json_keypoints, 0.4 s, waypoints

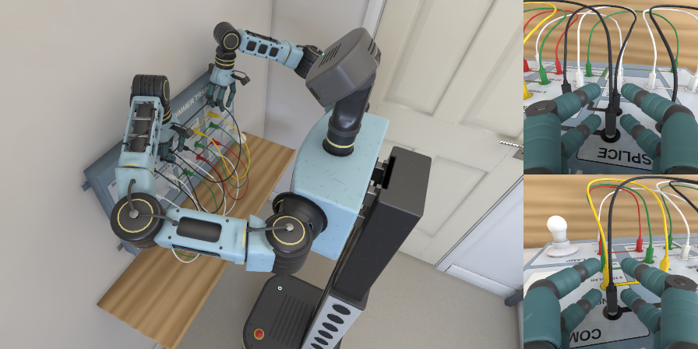R 488 -212 391, 7 14 -99, 2 99 14, 19, tips 19 -17 131, 19 18 131, -19 18 131, -19 -18 131. L 494 53 392, 6 -14 -99, -1 99 -14, 19, tips 19 18 131, 19 -18 131, -19 -18 131, -19 18 131. Base. Camera 2 545 1016, 26 -62 -74, -90 -43 5
{"right": {"points": [479.1, -228.1, 509.9, 487.2, -230.7, 388.6, 487.9, -192.4, 394.0], "thumb": [18.6, -17.3, 131.0], "index": [18.6, 17.6, 130.9], "middle": [-18.6, 18.2, 130.8], "ring": [-18.6, -17.6, 131.0]}, "left": {"points": [486.8, 69.3, 510.2, 494.1, 72.2, 388.9, 494.4, 33.6, 394.3], "thumb": [18.8, 17.6, 131.1], "index": [18.6, -17.6, 131.2], "middle": [-18.6, -18.0, 131.0], "ring": [-18.6, 18.0, 131.2]}, "base": [0.0, 0.0, 0.000]}

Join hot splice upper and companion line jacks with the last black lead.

{"right": {"points": [461.9, -228.2, 507.4, 470.3, -230.9, 386.2, 471.0, -192.2, 391.6], "thumb": [18.6, -17.2, 131.0], "index": [18.6, 18.1, 131.0], "middle": [-18.6, 18.1, 130.9], "ring": [-18.6, -17.8, 130.8]}, "left": {"points": [488.6, 69.7, 510.4, 494.5, 72.6, 388.9, 494.8, 33.5, 394.4], "thumb": [18.8, 17.8, 131.2], "index": [18.6, -17.7, 131.2], "middle": [-18.6, -18.6, 131.3], "ring": [-18.6, 18.3, 131.6]}, "base": [-0.2, 0.0, 0.000]}
